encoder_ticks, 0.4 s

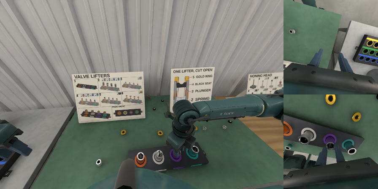R joints 84 52 -98 138 -94 90 56, 263 -185 84, -15 -9 -99, 50 -87 0, 25. L joints 97 96 -89 132 -85 97 -144, 289 380 173, 0 0 -100, 0 100 0, 50. Torso joints 421. Base. Head -7 38. Camera 115 -10 512, 78 -10 -62, -12 -99 0
3003,2645,938,3613,984,3073,2680,25,3152,3140,1036,3548,1081,3149,411,50,421,0,0,2048,1969,2480

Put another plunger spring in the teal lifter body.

3012,2668,944,3614,995,3079,2657,28,3153,3140,1037,3549,1081,3149,412,50,421,0,0,2048,1969,2480
